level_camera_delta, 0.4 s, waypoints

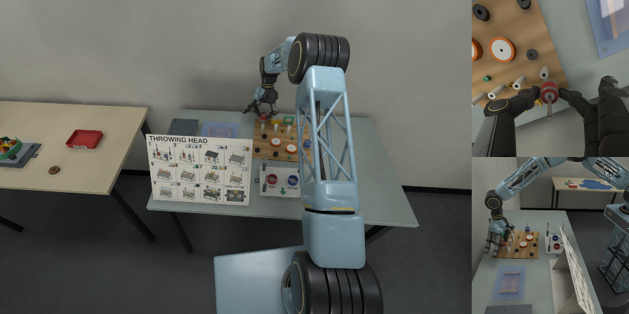R 148 793 911, 0 100 0, -85 0 53, 30, tips 0 -29 175, 30 102 174, 0 24 178, -30 102 174. Base. Camera 1714, 0 79 62, 100 0 0

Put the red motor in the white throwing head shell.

R506446405500564501485t500511496i500506496m500483494r500506496
